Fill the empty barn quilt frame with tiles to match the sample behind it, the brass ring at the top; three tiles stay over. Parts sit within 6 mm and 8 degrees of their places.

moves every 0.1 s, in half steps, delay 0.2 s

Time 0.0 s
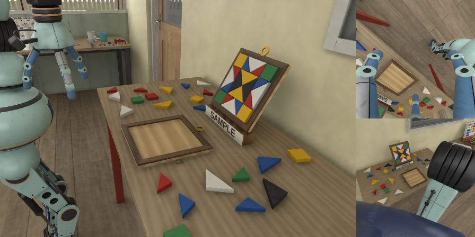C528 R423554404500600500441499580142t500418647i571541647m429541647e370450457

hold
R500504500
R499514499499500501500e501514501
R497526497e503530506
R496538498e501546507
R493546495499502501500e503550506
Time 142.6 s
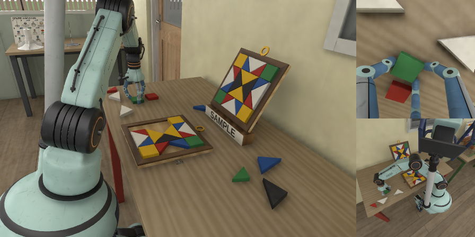C528 R448620538500600501462499593056t500446647i523514647m476514647e449519460

Rt500509499i497496499m501496500
Ri497494498
Rt500509499m502494499
Rm503494498
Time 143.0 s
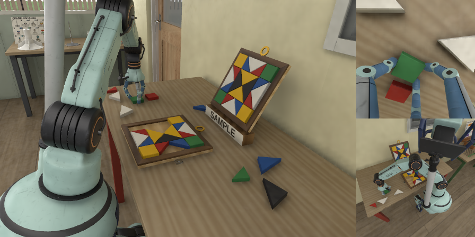C528 R448620538500600501462499593054t500449647i523515648m477515648e449519460

hold
R500496500
R500472500
R502448496499498499500
R508452476499486499500
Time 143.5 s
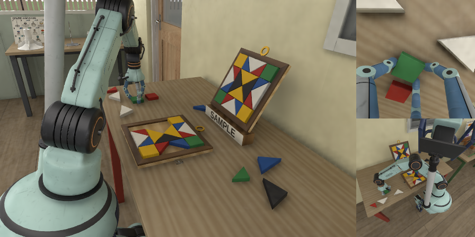C528 R448619538500600501462499593053t500449647i522515647m477514647e449518460

R515466451500472500500
R522474418500454500500
R526476395499440499500
R526484379497432500500
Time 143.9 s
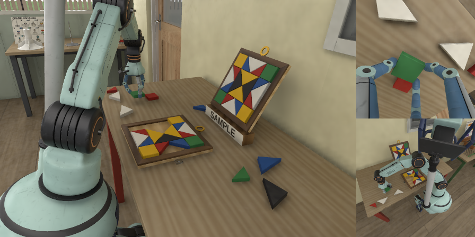C528 R450610532500600501452500588053t500449647i522515647m477514647e449512453

R520494376497432500500
R514498376497430500500
R512498376499430499500
R505500374499430499500
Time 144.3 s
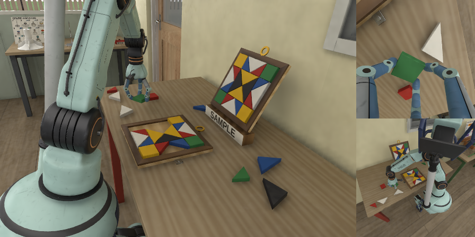C528 R455607510500600501420500560053t500449647i522514647m477514647e452499433

R500500375497432500500
R495504375497430500500
R492510381497434500500
R489514402497446500500
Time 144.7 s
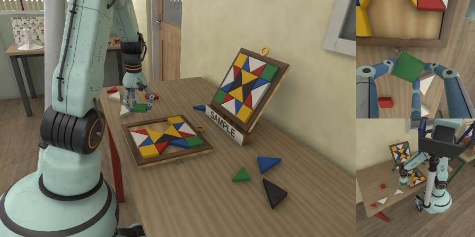C528 R457607483500600501401500512053t500449647i522514647m477514647e451490412

R492514432497462500500
R495510464499480499500
R498504489
R500500500499500501500
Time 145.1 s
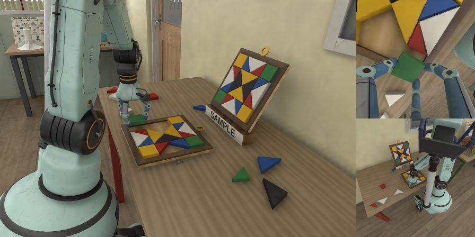C528 R455610458500600501406500465053t500449647i522514647m478514647e448487396

hold
hold
R500506503
R501514504
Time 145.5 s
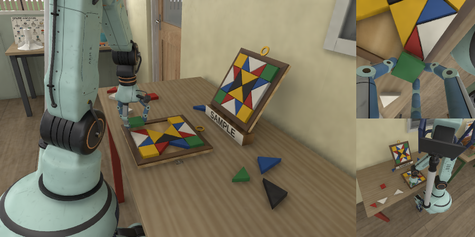C528 R454610457500600500407500462053t500449647i522514647m478514647e448487395

R503516503
R500514500
R500508497
R500502494
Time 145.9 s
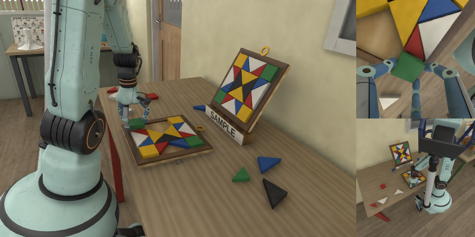C528 R455613457500600500407500462053t500449647i522514647m478514647e449488398

hold
hold
hold
Rt500493500i503502500m497502500
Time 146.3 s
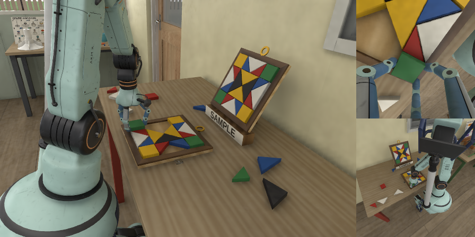C528 R455614457500600500407500463053t500449647i522514647m478514647e449488398

hold
Rt500493500
Rt500493499i501500500m499500500
Rt500495500i501499500
Rm499499499
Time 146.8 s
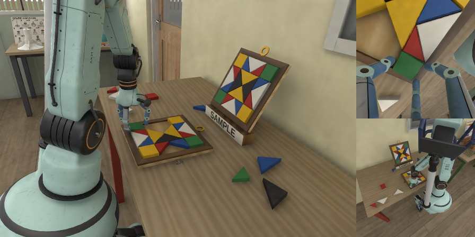C528 R455614457500600500407500463062t500442647i525516647m475516647e449488398

hold
Ri501500499
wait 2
R500480500t500517500i503501487m497501487
R501464504
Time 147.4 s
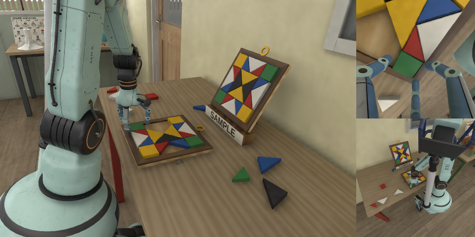C528 R455614457500600500407500463066t500437647i526515646m474515646e449488398

R506474527500502500500t500514500i506503495m494504495
R511492557t500511494i502502497m498502497
R514504593499504499500t500512490
R513506615t500511489i500500499m500500499
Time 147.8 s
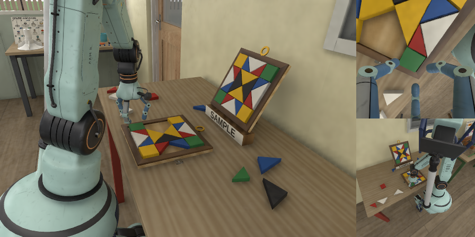C528 R456609461500600500407500463059t500454647i529517636m471517636e448487396

R504506626501504499500t500506498i496498498m504498498
R495506629503506500500t500498502i500500499m500500499
R481504628503506500500t500500499
R469502623503506500500t500501497i500500499m500499499
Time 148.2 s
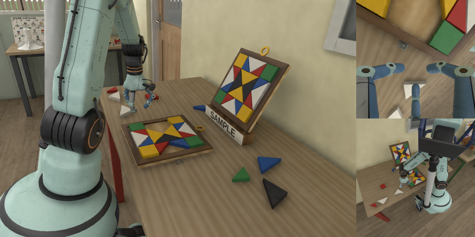C528 R457609482501600499406500466050t500467637i528516635m472517634e452492416

R455502620503506500500t500504497i495497498m504497498
R442502615501506501500t500501498i501500501m499500501
R430502607501506501500t500500498i502501501m498501501
R419504601503506500500
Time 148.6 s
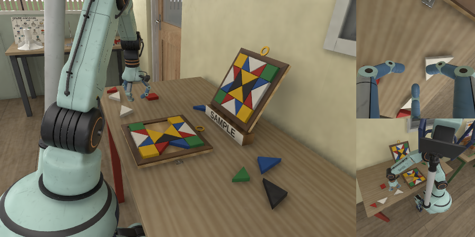C528 R451610509501600500405500470047t500467636i527516633m473515633e451500437

R412512591503504500500
R410524582503504500500
R425528563503504500500
R446526541
